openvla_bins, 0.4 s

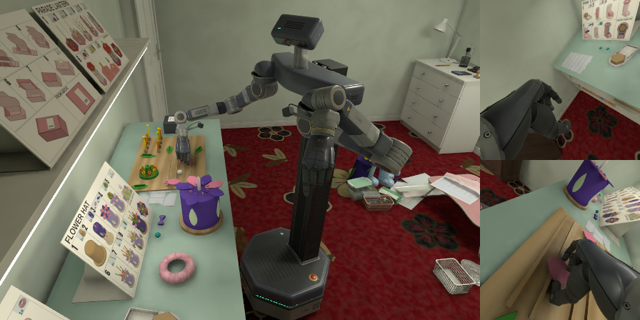R -277 13 1686, 1 86 52, 18 51 -84, 28, tips 15 17 108, 16 75 108, 6 44 74, -10 40 65, -22 39 59. L 185 68 862, -1 85 53, 31 -50 81, 26, tips 15 -18 125, 15 -75 126, 6 -44 74, -10 -40 66, -22 -39 60. Base. Camera 1730, 0 -85 -53

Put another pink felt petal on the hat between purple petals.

128 128 128 128 128 128 32 129 130 126 129 127 128 128 128 126 128 128 126 128 128 126 128 128 128 128 128 128 70 128 128 128 128 128 128 128 128 128 128 128 128 128 128 128 128 128 128
